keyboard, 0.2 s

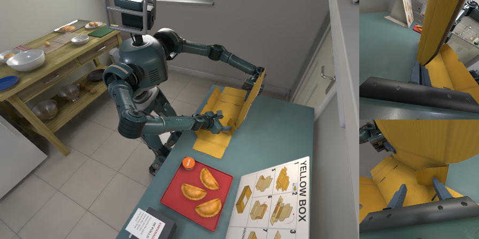R 185 706 624, 75 52 41, 40 15 -91, 67. L 334 692 779, -50 27 -82, -87 -19 46, 2. Base. Camera 755, -5 73 68, 100 7 0

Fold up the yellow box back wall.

R> a10 f2 w1 i1 q19 l4 z37 L> x1
